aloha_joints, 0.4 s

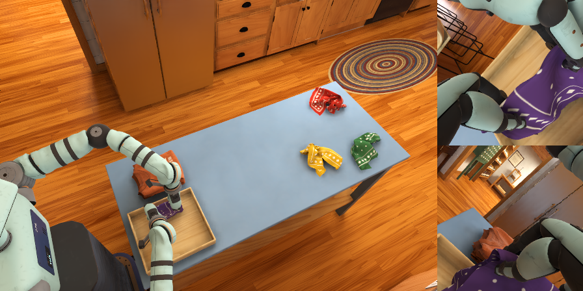R joints 63 46 -57 106 113 -49 -20, 429 17 997, 1 36 -93, 2 93 36, 0, tips 12 31 105, 18 43 106, 5 43 106. L joints 97 32 -89 71 132 -77 -15, 524 19 982, 0 36 -93, 2 93 36, 0, tips 13 -32 106, 18 -44 106, 4 -44 106. Torso joints 277. Base. Camera 445 -475 2098, 28 50 -82, 89 -45 3
[1.697, 0.551, -1.548, 1.238, 2.301, -1.337, -0.265, 0.00, 0.013, -0.032, 0.106, 0.018, -0.044, 0.106, 0.004, -0.044, 0.106, 1.092, 0.805, -0.998, 1.852, 1.968, -0.859, -0.345, 0.00, 0.012, 0.031, 0.105, 0.018, 0.043, 0.106, 0.005, 0.043, 0.106, 0.277, 0.000, 0.000, 0.000]

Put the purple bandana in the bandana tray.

[1.715, 0.458, -1.567, 1.155, 2.301, -1.373, -0.232, 0.00, 0.015, -0.058, 0.095, 0.016, -0.028, 0.099, 0.004, -0.035, 0.101, 0.997, 0.846, -0.936, 1.859, 2.054, -0.866, -0.483, 0.00, 0.015, 0.056, 0.095, 0.016, 0.026, 0.098, 0.004, 0.035, 0.102, 0.277, 0.000, 0.000, 0.000]
